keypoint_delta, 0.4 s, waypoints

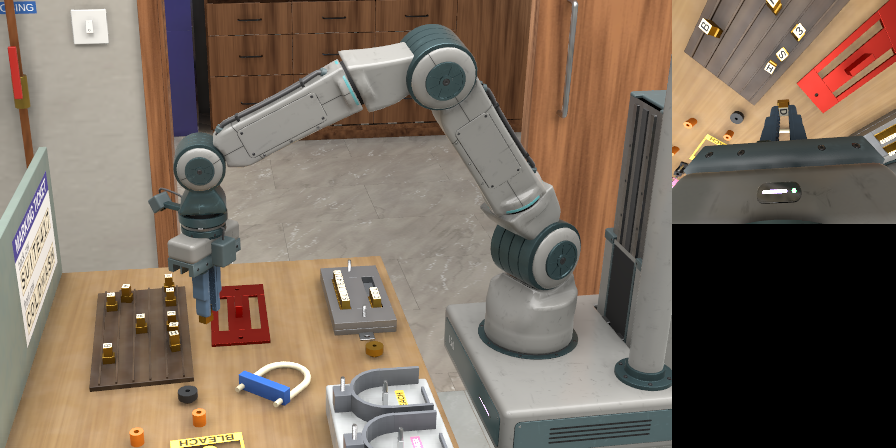R -189 646 1227, 0 100 0, 51 0 86, 12. Base. Camera 737, 0 39 92, 100 0 0

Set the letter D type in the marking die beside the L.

R576500555520500509480500493 B500500500
